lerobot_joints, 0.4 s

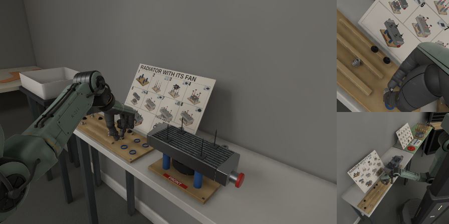R joints -83 -3 114 -12 -76 19, 164 462 46, 0 0 -100, 46 89 0, 0, tips 19 44 149, 21 71 150, 8 52 81, -14 50 72. Torso joints 735. Base. Camera 384 -228 445, -5 92 -39, 100 7 4
{"j1.pos": -82.7, "j2.pos": -3.4, "j3.pos": 114.0, "j4.pos": -12.4, "j5.pos": -75.6, "j6.pos": 19.2, "grip.pos": 0, "thumb_x.pos": 19.4, "thumb_y.pos": 44.1, "thumb_z.pos": 148.7, "index_x.pos": 21.3, "index_y.pos": 71.2, "index_z.pos": 149.9, "middle_x.pos": 8.1, "middle_y.pos": 52.3, "middle_z.pos": 81.0, "ring_x.pos": -13.9, "ring_y.pos": 49.5, "ring_z.pos": 72.1, "t1.pos": 735.0, "forward.pos": 0.0, "left.pos": 0.0, "turn_left.pos": 0.0}

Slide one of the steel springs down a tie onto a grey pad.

{"j1.pos": -70.9, "j2.pos": -3.7, "j3.pos": 125.2, "j4.pos": -5.4, "j5.pos": -84.8, "j6.pos": 7.4, "grip.pos": 0, "thumb_x.pos": 20.2, "thumb_y.pos": 49.2, "thumb_z.pos": 147.4, "index_x.pos": 22.0, "index_y.pos": 67.0, "index_z.pos": 148.6, "middle_x.pos": 8.1, "middle_y.pos": 52.2, "middle_z.pos": 80.8, "ring_x.pos": -13.4, "ring_y.pos": 49.0, "ring_z.pos": 72.5, "t1.pos": 735.0, "forward.pos": -0.2, "left.pos": -0.1, "turn_left.pos": 0.0}
